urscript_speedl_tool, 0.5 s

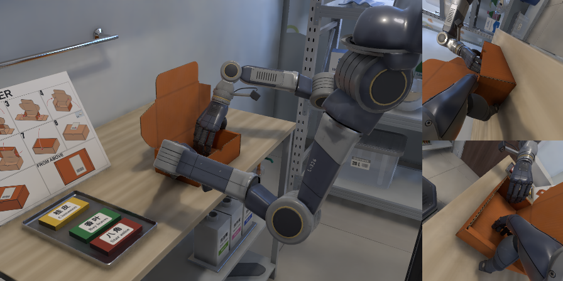R 22 588 1194, -1 99 16, -51 13 -85, 82, tips 15 -3 124, 21 95 125, 4 94 125, -13 89 122, -27 91 108. L -82 592 1024, -35 81 47, -51 25 -82, 7, tips 14 -35 124, 21 -57 124, 4 -59 125, -12 -62 122, -27 -66 109. Base. Camera 1372, 1 43 90, 100 -2 0

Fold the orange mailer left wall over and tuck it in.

speedl(in_tool([0.000, 0.000, 0.000, 0.00, 0.00, 0.00]), a=5) # right
rq_move(31) # right
set_thumb([0.000, 0.000, 0.000]) # right
set_index([0.000, 0.005, -0.001]) # right
set_middle([0.000, 0.008, 0.000]) # right
set_ring([0.000, 0.014, 0.000]) # right
set_little([0.000, 0.012, -0.005]) # right
speedl(in_tool([0.000, 0.000, 0.000, 0.00, 0.00, 0.00]), a=5) # left
rq_move(191) # left
set_thumb([-0.002, 0.028, 0.003]) # left
set_index([0.000, -0.020, 0.002]) # left
set_middle([0.000, -0.023, 0.002]) # left
set_ring([0.000, -0.020, 0.002]) # left
set_little([0.001, -0.019, 0.000]) # left
set_base([0.000, 0.000, 0.000])
